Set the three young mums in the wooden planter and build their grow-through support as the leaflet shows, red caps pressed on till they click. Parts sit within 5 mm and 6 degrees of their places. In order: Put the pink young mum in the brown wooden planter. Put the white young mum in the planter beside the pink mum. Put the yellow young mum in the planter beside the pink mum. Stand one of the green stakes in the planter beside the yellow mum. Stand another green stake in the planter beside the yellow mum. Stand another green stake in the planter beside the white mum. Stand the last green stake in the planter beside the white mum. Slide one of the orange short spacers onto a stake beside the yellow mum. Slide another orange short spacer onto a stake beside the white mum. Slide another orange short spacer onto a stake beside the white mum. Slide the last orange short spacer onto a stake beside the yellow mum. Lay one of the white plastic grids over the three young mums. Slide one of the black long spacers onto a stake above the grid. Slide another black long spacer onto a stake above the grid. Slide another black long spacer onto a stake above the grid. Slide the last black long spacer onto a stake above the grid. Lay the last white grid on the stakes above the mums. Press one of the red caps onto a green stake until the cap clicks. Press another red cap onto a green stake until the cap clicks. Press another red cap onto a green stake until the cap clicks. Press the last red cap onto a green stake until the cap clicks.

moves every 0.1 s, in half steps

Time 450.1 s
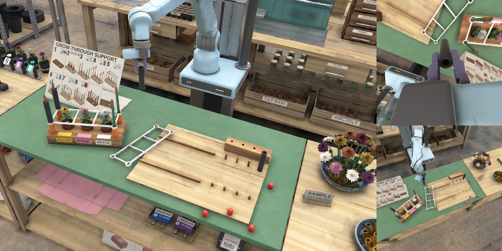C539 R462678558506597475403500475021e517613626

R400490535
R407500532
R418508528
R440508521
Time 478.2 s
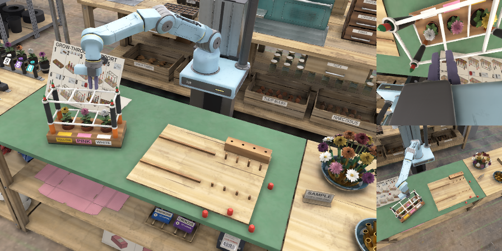C539 R414701558497599484400498506012e481644615

R580482481509520498500e569460477
R592500474513528497500
R591510471515532497500
R584516472515534497500
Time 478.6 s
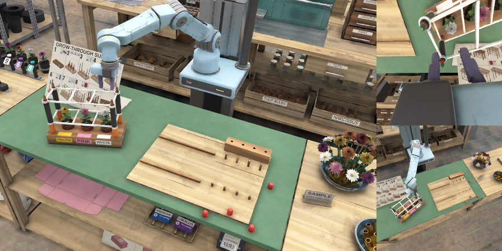C539 R433699553496600492403498524037e496637609

R582520472515534495500
R583524470514534493500
R581524469514536493500
R579524469514534493500
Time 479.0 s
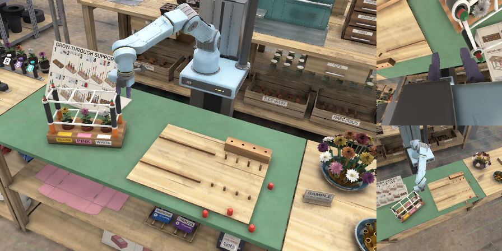C539 R450704547500600503413498549037e507639602

R580528465512534491500
R580528465512534491500
R577528466510534490500e534532469
R580528465511534488500
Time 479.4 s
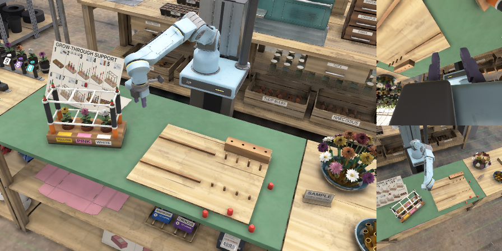C539 R468710539508599511428498570037e515645596

R580528463511534488500
R580528463509534488500
R580528463507536487500
R578530463507536487500
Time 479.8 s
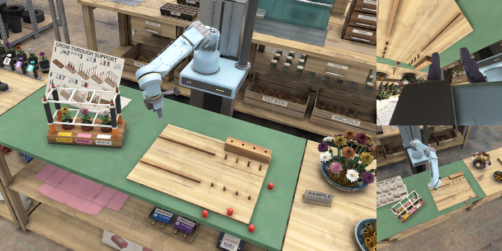C539 R485716531521597514449499586037e520653591

R578530463505534487500
R578530463506534485500
R578528463506534485500
R579530461504534484500
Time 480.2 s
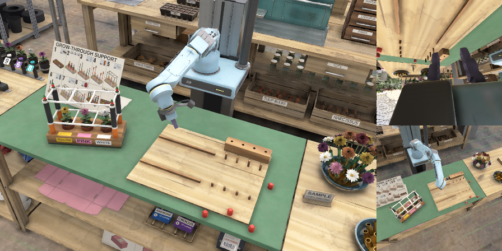C539 R502723522534593511474499596037e525659587

R579530461501534486500e536526486
R579528461501534486500
R579530461501534486500
R576530462499534485500
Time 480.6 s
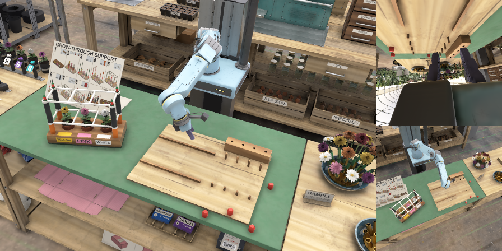C539 R520729514545589501499499600037e533665584

R578530464497536485500
R578530463497536485500
R578528463497536487500
R578530464495534487500
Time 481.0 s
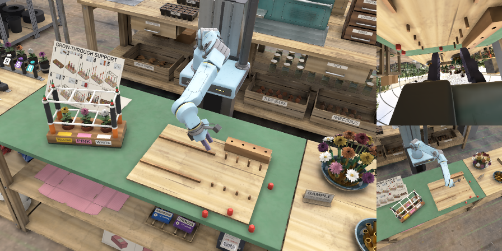C539 R537736505553584486526499597037e542667583

R579530467495534487500
R579530469495536487500e561510504
R579530469492536488500e565510505
R578528471490534490500e562508508
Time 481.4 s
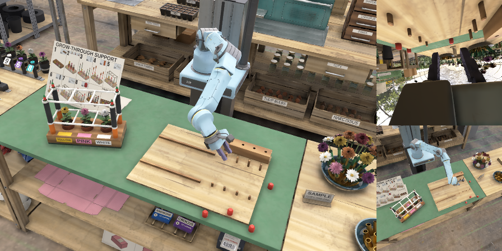C539 R554742498555577469550499586037e554669584

R578530475490534490500e561508510
R581530477490536490500e565510511
R585530478490534490500e568514516
R591532480490532491500
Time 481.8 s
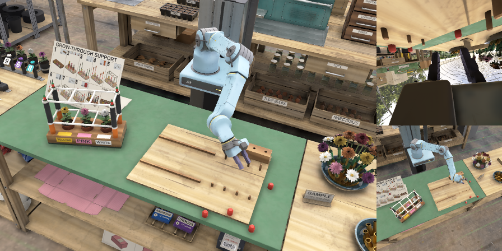C539 R572749493551570449571499570037e568672586

R589532486491524494500
R582530490495516497500
R561522493
R540512497498502500500
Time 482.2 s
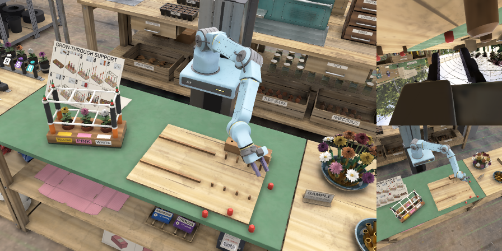C539 R589755490545566440580500560037e579677589

R519506498
hold
hold
R500498500
hold
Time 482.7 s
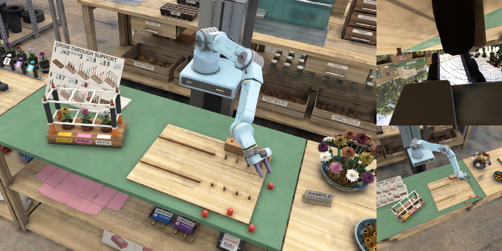C539 R592756490545566440580500560037e579678589

hold
R505506495
R509512490
R515524481
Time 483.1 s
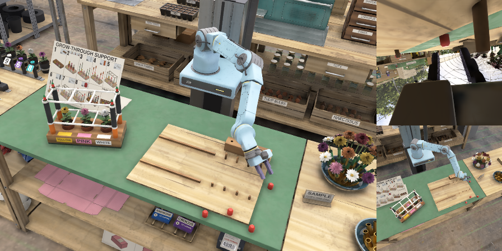C539 R593757488546566440580500560037e579680589

R520530476
R522530474
R519524478
R516518485
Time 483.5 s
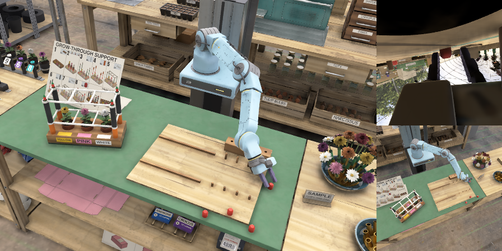C539 R598764483546566440580500560037e577691587

R510510492
R505504497
hold
hold
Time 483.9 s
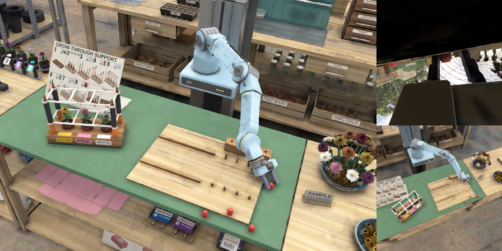C539 R599764483546566440580500560037e577694586

R500500500500500500463
hold
hold
hold
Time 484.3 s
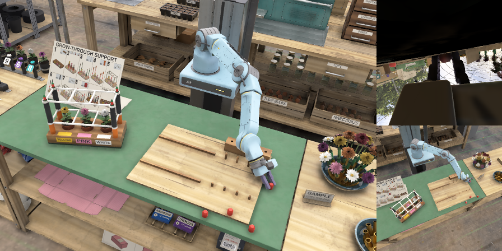C539 R599765483545566440580500560021e577694586

hold
hold
R500498500
R500492500
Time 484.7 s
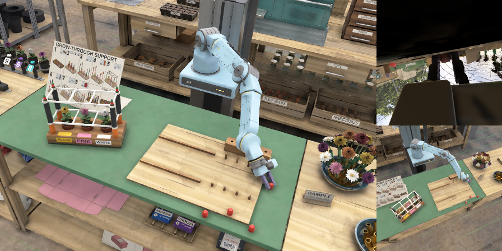C539 R599764483545566440580500560021e577694586

R500484500
R500472502
R500466502e513476507
R502470500e509482504
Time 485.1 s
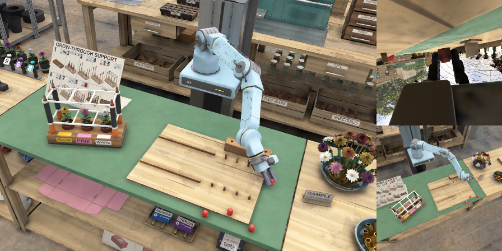C539 R599758483546565440580500560021e578689587

R502482500e505488503
R498492500e503494503
Re502498502
hold
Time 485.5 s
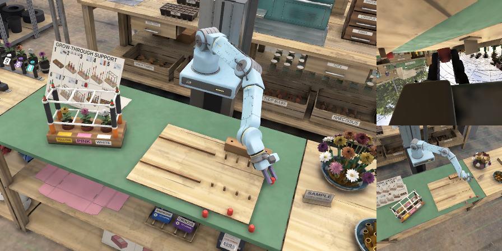C539 R599757483546566440580500560021e579688587

hold
R490494500
R475486501500502500500
R454474504500504500500
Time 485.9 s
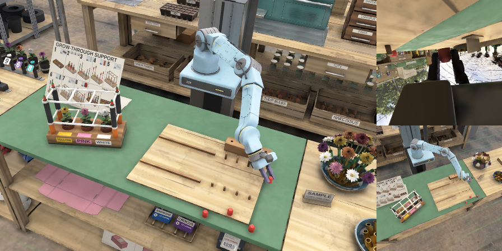C539 R595754483545565439580500559021e578686587

R435466506500508500500
R417456506500514500500
R406452507500520500500
R402452508498526500500e488442509
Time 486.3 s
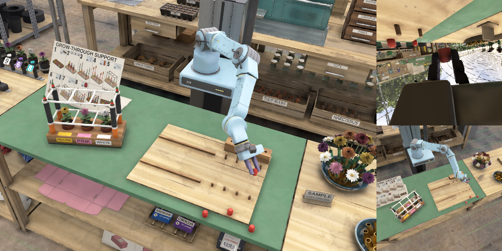C539 R576745484537565434587500549021e574674588

R403456511498528500500e490448510
R401456512496528499500e487450511
R398456516496528499500e485452511
R398458518496528499500e485458511
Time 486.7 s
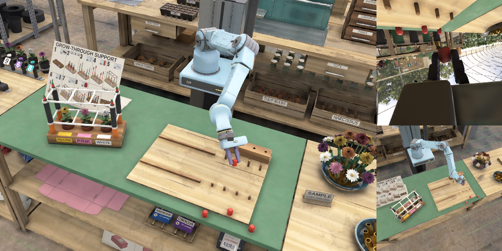C539 R554735488523563426595500530021e571663590

R401458520496528499500e485460511
R401462522496528499500e486466509
R400462524498528500500e484466509
R400466526498528500500
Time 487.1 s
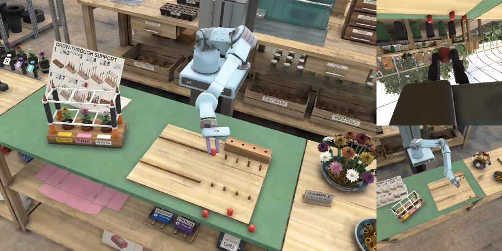C539 R533726493507561421600500509021e568655592

R399464528498528500500
R398466532498528500500
R400468533500528502500
R400468533502528500500e476478507
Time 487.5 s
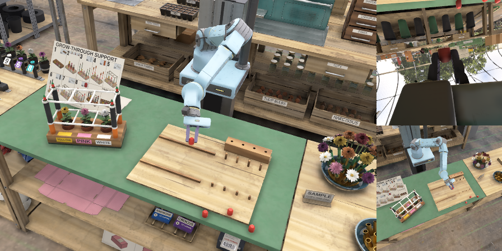C539 R510719500490560421599500488021e562648594

R400470535502528500500e472478506
R399470536502528500500e466474507
R401470539504528499500e461474508
R401472539504528499500
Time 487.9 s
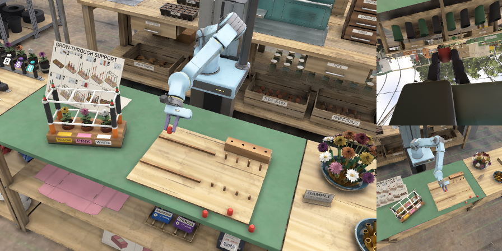C539 R488713508474562426594500467021e555643596

R401472539504528499500
R403472539504526499500
R402474541504526499500
R400474541505528497500
